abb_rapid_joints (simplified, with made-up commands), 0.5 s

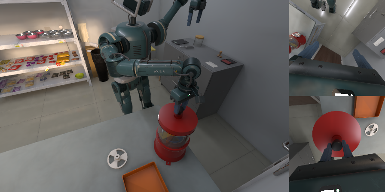R joints 99 30 -89 57 94 -99 -139, 595 -242 335, 0 0 -100, -22 -97 0, 32. L joints -8 134 47 100 -39 108 -139, 318 270 568, 0 0 -100, 0 100 0, 110. Torso joints 475. Base. Camera 763 -653 775, -52 54 -66, 72 70 1
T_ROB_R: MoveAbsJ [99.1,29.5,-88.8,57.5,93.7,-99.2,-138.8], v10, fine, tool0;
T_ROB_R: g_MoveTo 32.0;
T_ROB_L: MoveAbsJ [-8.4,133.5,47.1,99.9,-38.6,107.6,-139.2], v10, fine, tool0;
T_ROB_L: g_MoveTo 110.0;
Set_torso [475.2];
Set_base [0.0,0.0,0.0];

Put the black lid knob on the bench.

T_ROB_R: MoveAbsJ [101.5,28.9,-87.6,56.1,94.1,-102.4,-138.9], v60, fine, tool0;
T_ROB_R: g_MoveTo 0.0;
T_ROB_L: MoveAbsJ [-8.4,133.4,47.1,100.0,-38.6,107.6,-139.2], v10, fine, tool0;
Set_base [-0.2,-0.2,0.0];
